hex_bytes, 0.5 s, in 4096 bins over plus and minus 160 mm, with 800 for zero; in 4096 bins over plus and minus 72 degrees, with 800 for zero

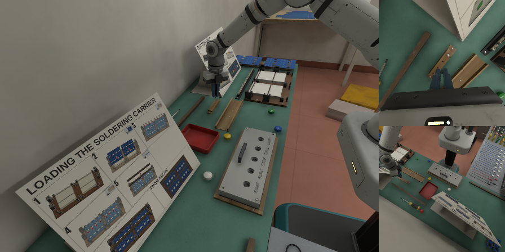R 96 497 892, -1 100 0, 96 1 27, 7. Base. Camera 1370, -4 61 79, 100 6 0

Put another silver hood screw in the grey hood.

3BC69879980180F5D6FF3800800800
